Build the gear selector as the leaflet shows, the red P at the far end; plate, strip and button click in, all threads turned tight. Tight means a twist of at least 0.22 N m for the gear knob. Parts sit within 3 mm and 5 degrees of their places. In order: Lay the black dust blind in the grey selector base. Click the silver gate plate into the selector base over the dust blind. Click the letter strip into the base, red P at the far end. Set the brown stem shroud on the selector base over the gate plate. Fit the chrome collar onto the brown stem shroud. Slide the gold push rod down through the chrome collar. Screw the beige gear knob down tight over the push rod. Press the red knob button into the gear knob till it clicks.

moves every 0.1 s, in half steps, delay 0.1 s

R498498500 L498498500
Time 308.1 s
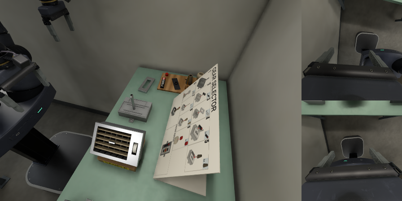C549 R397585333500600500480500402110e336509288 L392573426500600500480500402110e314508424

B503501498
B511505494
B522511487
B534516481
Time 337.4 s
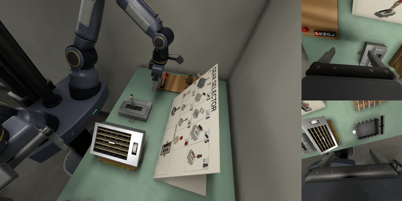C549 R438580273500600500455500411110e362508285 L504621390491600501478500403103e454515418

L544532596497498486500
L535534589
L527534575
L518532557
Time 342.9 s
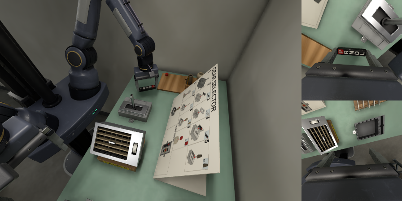C549 R438580273500600500455500411110e362508285 L490629387500600500402500480089e449514423

L467504461500542500500e512504498
L469506461500540502500
L469508463500538502500
L471510465498534500500
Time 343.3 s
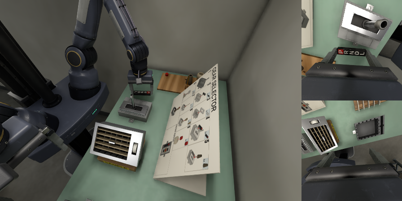C549 R438580273500600500455500411110e362508285 L483630378500600501401500513089e452515421

L475514469498524500500
L479516473500516500500
L485512483
hold
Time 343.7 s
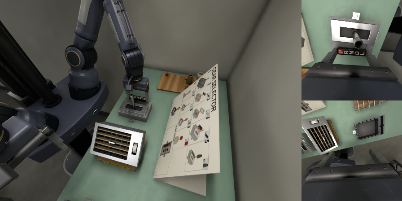C549 R438580273500600500455500411110e362508285 L479633372500600500404500528089e455516418

hold
hold
hold
hold
L500498502
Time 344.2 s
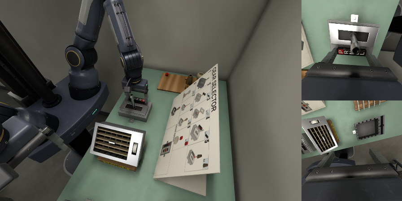C549 R438580273500600500455500411110e362508285 L478634371500600500404500529089e456516418

hold
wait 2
L498506502
L498514502498500500500
L498518500
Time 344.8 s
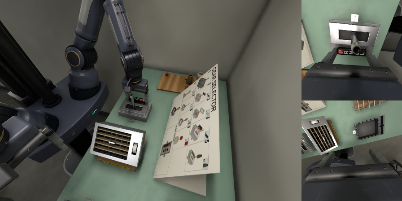C549 R438580273500600500455500411110e362508285 L479634372500600500404500529089e456516418

L498518502
hold
L498516506506500500500
L498516508
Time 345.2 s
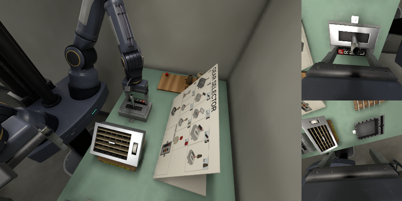C549 R438580273500600500455500411110e362508285 L478635371500600496404501529089e457517418

hold
hold
L498512510
L498508512
hold
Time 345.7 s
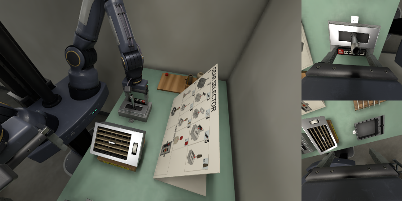C549 R438580272500600500455500411110e362508285 L478635371500600497404500529089e456517418

hold
L498510504
L496510500
hold
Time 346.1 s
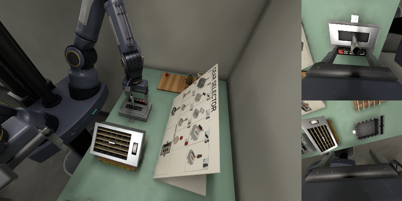C549 R438580273500600500455500411110e362508285 L478635371500600497404500529089e456516418

hold
L498508506
L498508508
hold
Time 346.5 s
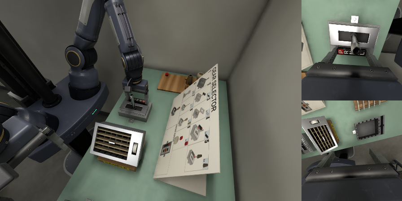C549 R438580273500600500455500411110e362508285 L478635371500600497404500529089e456517418

hold
hold
L498512506
L498516506
L498518506
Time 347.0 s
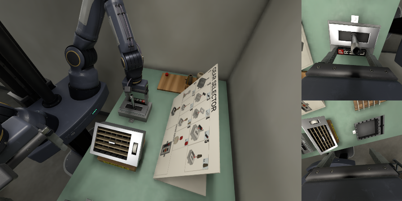C549 R438580273500600500455500411110e362508285 L478635371500600497404501529089e456517418

hold
hold
L500512508
L502508508
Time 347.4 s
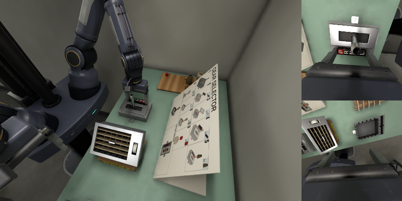C549 R438580273500600500455500411110e362508285 L478635371500600496404501529089e457517418

L502508508
L502508508
L500508508
L498510510
L496510508
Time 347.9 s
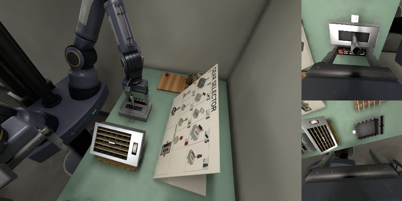C549 R438580272500600500455500411110e362508285 L479635371500600498404501529089e456516418

L494510508
hold
L494508506
L494508504
L494508502
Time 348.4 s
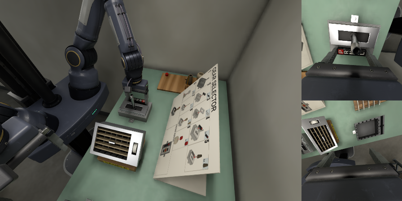C549 R438580273500600500455500411110e362508285 L478635371499600498404500529089e456516418

L496508502
L498508502
L500508502
L502508502
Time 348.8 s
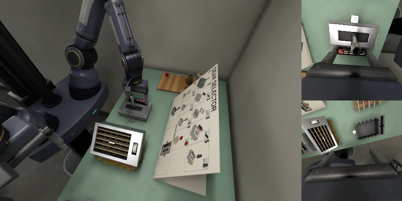C549 R438580273500600500455500411110e362508285 L478635371499600497404500529089e456517418

L502508504
hold
L500508506
L498508506
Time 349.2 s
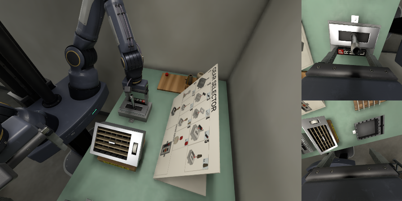C549 R438580273500600500455500411110e362508285 L479635371500600498404501529089e456516418

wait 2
L498514506
L498516504
L496516506
hold
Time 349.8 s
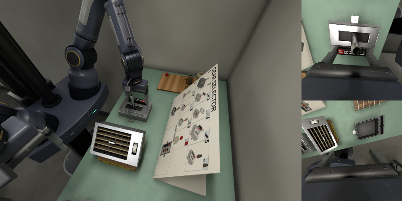C549 R438580273500600500455500411110e362508285 L478635371500600497404501529089e457517418

L498516508
L498516508
hold
L498510508
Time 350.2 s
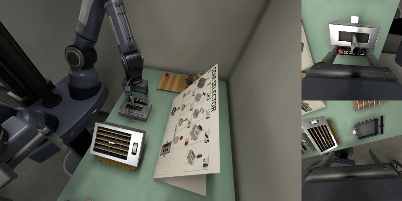C549 R438580273500600500455500411110e362508285 L478635371500600496404501529089e457517418

L498502508
L498496508
L498492506
L498492502
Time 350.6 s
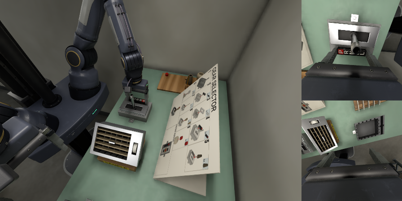C549 R438580273500600500455500411110e362508285 L479635372500600499404500529089e456516418

hold
hold
L498498500
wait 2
L498506500
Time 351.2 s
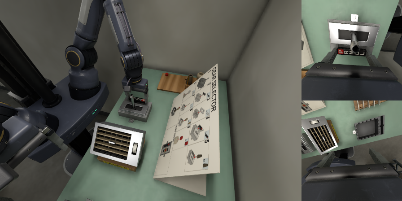C549 R438580273500600500455500411110e362508285 L478634372500600499404500529089e455516418

L498512500498500500500
L498516500
L498516502
L498516504
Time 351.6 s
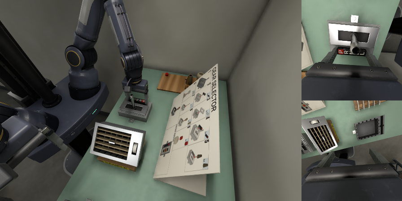C549 R438580273500600500455500411110e362508285 L478635371500600497404501529089e456516418

hold
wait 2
L500512508
L502508508
hold
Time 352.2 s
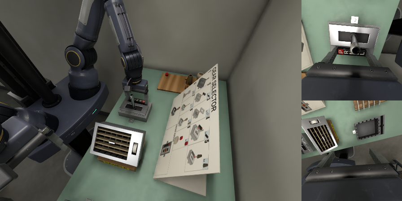C549 R438580273500600500455500411110e362508285 L478635371500600495404501529089e456517419

L502508508
L500510510
L498510510
L496510510
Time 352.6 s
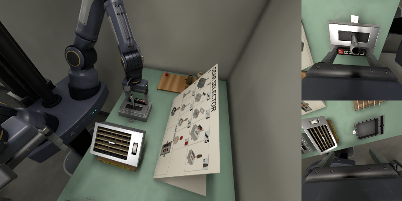C549 R438580273500600500455500411110e362508285 L478635371500600497404501530089e456516418

L496510508
L494510508
L494510506
L494510504
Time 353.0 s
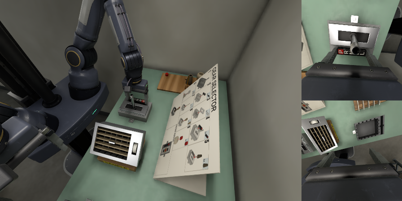C549 R438580273500600500455500411110e362508285 L478635371499600497404500529089e456516418

hold
L498508502
hold
L500508502
L502508504
hold
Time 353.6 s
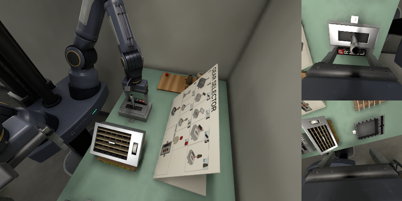C549 R438580273500600500455500411110e362508285 L478635371499600496404501529089e456516418

L502508506
L500508506
L498508506
hold
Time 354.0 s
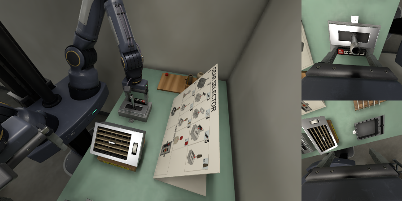C549 R438580273500600500455500411110e362508285 L478635371500600497404501529089e456516418

hold
L498512506
L498514506
L498516506
hold
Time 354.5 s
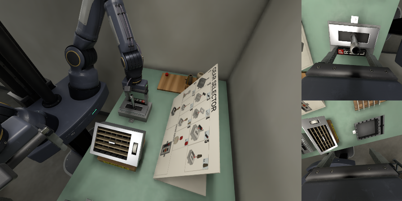C549 R438580273500600500455500411110e362508285 L478635371500600496404501529089e456516418

hold
L500512508
L502508508
hold
L502508510
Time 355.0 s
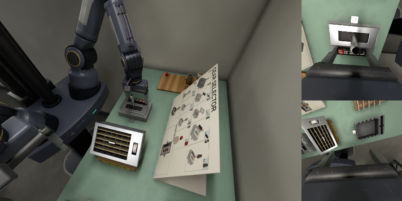C549 R438580273500600500455500411110e362508285 L478635371500600496404501529089e456516418

hold
L498510510
L496510508
hold
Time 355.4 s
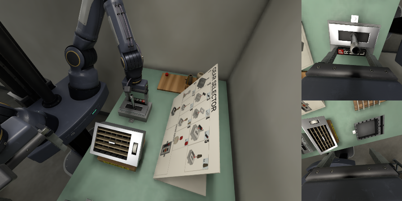C549 R438580272500600500455500411110e362508285 L478635371500600497404501530089e456516418

L494510508
L494510506
L494510504
L496508502
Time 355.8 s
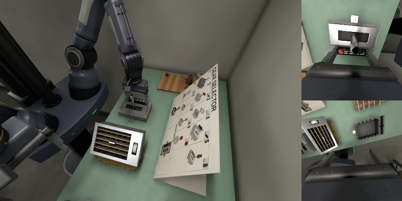C549 R438580273500600500455500411110e362508285 L478635371499600497404500529089e456516418

hold
L498508502
L500508502
L502508502
L502508504
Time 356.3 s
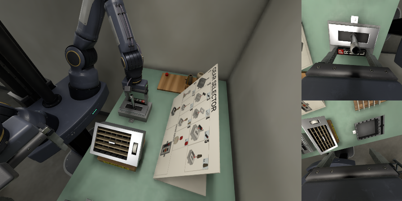C549 R438580273500600500455500411110e362508285 L478635371499600496404501529089e456516418

L502508506
L500508506
L498508506
hold
hold
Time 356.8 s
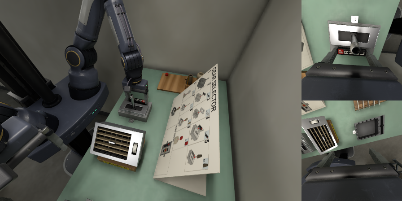C549 R438580273500600500455500411110e362508285 L478635371500600497404501529089e456516418

L498512506
L498514506
L498516506
hold
hold
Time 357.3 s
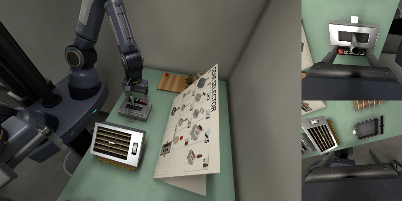C549 R438580273500600500455500411110e362508285 L478635371500600495404501529089e456516419

L498508508
L498500508
L498494508
L498490504
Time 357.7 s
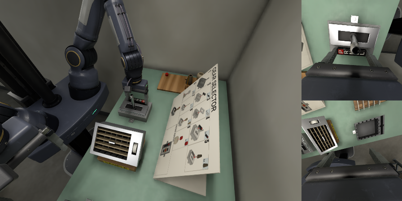C549 R438580273500600500455500411110e362508285 L478635371499600497404500529089e456516418

L498490502
hold
hold
hold
